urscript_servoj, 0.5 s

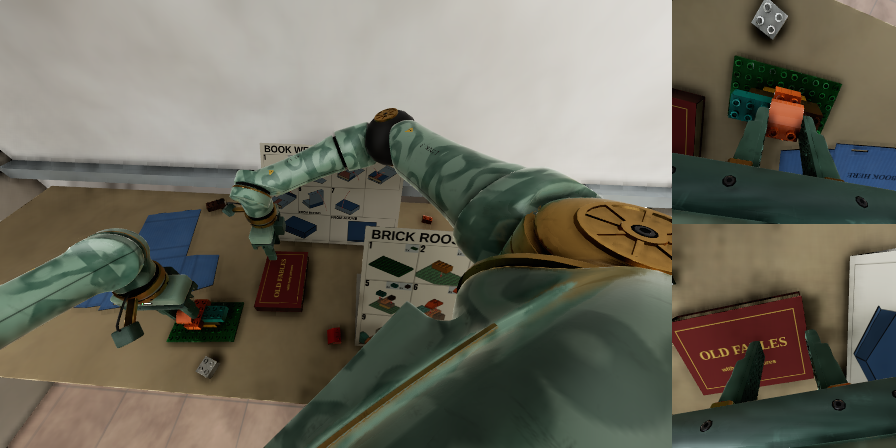R joints 91 30 -107 86 -119 82 -14, 515 -160 83, 0 0 -100, 75 -66 0, 42. L joints 86 23 -96 93 107 -97 -118, 476 77 112, 0 1 -100, 64 77 0, 30. Torso joints 321. Base. Head -41 49. Camera 132 -51 594, 50 -44 -75, -66 -75 0
servoj([1.5802, 0.5220, -1.8653, 1.5079, -2.0735, 1.4348, -0.2484]) # right
rq_move(157) # right
servoj([1.4956, 0.3966, -1.6732, 1.6216, 1.8760, -1.6856, -2.0656]) # left
rq_move(185) # left
set_torso([0.321])
set_base([0.000, 0.000, 0.0000])
set_head([-0.7204, 0.8491])

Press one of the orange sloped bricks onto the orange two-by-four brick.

servoj([1.4684, 0.3986, -1.6680, 1.6041, 1.8405, -1.6660, -2.1183]) # left
rq_move(208) # left
set_base([0.000, 0.000, -0.0002])
